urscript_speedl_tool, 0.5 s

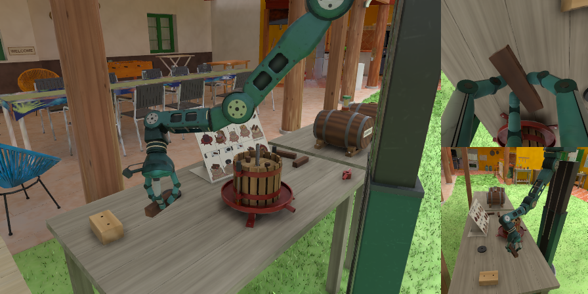R -182 468 814, 8 100 -4, 1 4 100, 30, tips 0 -21 151, 27 15 153, -16 9 152. Base. Camera 619, 0 34 94, 100 1 0

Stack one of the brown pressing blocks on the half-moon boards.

speedl(in_tool([-0.189, 0.070, -0.073, 0.02, 0.04, 0.59]), a=5)
rq_move(228)
set_thumb([0.000, 0.000, 0.000])
set_index([0.000, 0.000, 0.000])
set_middle([0.000, 0.000, 0.000])
set_base([0.000, 0.000, 0.000])
